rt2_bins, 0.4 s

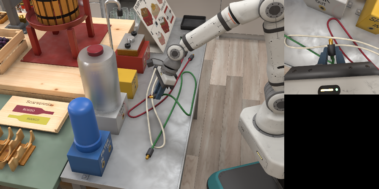R 525 -166 939, 38 -2 -93, 0 -100 2, 20. Base. Camera 773 873 1846, -13 -75 -65, -97 22 -6

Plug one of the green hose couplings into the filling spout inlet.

0 135 58 102 133 130 61 255 128 128 128
